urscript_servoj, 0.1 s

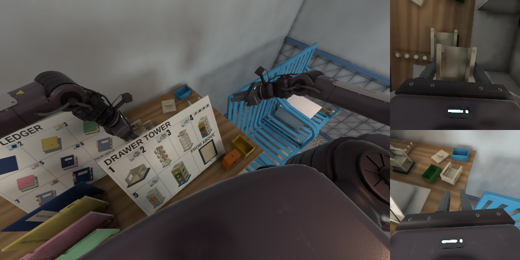R joints 100 105 -117 105 -29 20 -117, 482 -440 167, 67 42 -62, 53 -85 0, 22. L joints 95 30 -101 94 -62 8 -103, 514 25 157, 7 -31 -95, -98 -19 0, 77. Torso joints 751. Base. Camera 119 -37 650, 49 -26 -83, -47 -88 0
servoj([1.7425, 1.8334, -2.0397, 1.8340, -0.4981, 0.3522, -2.0358]) # right
rq_move(204) # right
servoj([1.6603, 0.5185, -1.7684, 1.6451, -1.0882, 0.1372, -1.7890]) # left
rq_move(76) # left
set_torso([0.751])
set_base([0.000, 0.000, 0.0000])

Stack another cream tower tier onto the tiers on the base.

servoj([1.7426, 1.8347, -2.0393, 1.8357, -0.4982, 0.3518, -2.0362]) # right
servoj([1.6527, 0.5005, -1.7746, 1.6343, -1.0913, 0.1169, -1.7648]) # left
rq_move(99) # left
set_base([0.000, 0.000, -0.0004])
